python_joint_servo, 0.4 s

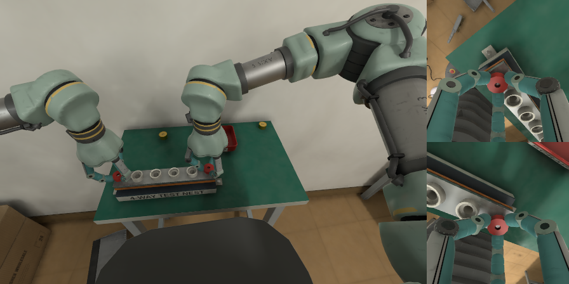R joints 109 19 -108 114 -103 87 -18, 410 -40 83, 0 0 -100, -11 -99 0, 23, tips 0 -19 145, 17 9 146, -17 10 146. L joints 93 47 -87 121 -124 114 30, 420 203 83, 0 0 -100, 99 -12 0, 23, tips 0 19 146, 16 -10 146, -17 -9 146. Torso joints 245. Base. Camera 106 -10 502, 69 -10 -72, -14 -99 0
right.servo_j([1.900, 0.330, -1.877, 1.993, -1.802, 1.516, -0.322])
right.gripper.move(0.023)
right.move_thumb(0.000, -0.019, 0.145)
right.move_index(0.017, 0.009, 0.146)
right.move_middle(-0.017, 0.010, 0.146)
left.servo_j([1.617, 0.818, -1.521, 2.115, -2.158, 1.983, 0.524])
left.gripper.move(0.023)
left.move_thumb(0.000, 0.019, 0.146)
left.move_index(0.016, -0.010, 0.146)
left.move_middle(-0.017, -0.009, 0.146)
torso.move(0.245)
base.move(0.000, 0.000, 0.000)

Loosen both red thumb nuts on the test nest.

right.servo_j([1.947, 0.316, -1.935, 1.996, -1.747, 1.441, -1.409])
right.gripper.move(0.008)
right.move_thumb(0.000, -0.007, 0.140)
right.move_index(0.002, 0.001, 0.138)
right.move_middle(0.000, 0.000, 0.137)
left.servo_j([1.494, 0.805, -1.355, 2.116, -2.288, 2.152, 1.542])
left.gripper.move(0.008)
left.move_thumb(0.000, 0.005, 0.139)
left.move_index(0.000, 0.001, 0.136)
left.move_middle(0.002, 0.001, 0.135)
